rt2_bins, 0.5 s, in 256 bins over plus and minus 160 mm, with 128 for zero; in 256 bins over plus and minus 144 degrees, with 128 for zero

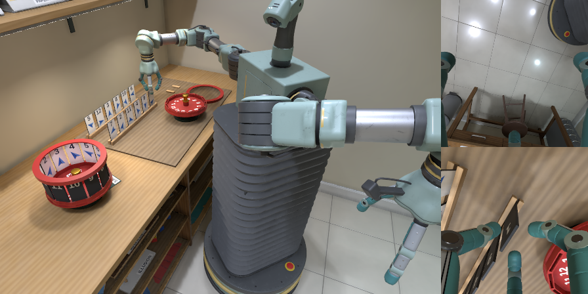R 324 -607 118, 0 0 -100, -70 71 1, 39, tips 0 -27 147, 24 13 146, -24 14 147. L 164 587 340, 0 0 -100, 0 -100 0, 142, tips 0 82 147, 71 -41 147, -71 -41 147. Base. Camera 587 713 759, -36 -71 -61, -90 43 3

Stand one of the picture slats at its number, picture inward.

0 128 127 125 128 128 128 186 128 128 128 128 128 128 128 128 128 128 128 128 128 128 128 0 128 128 128 128 128 128 128 128 128 128 128 128
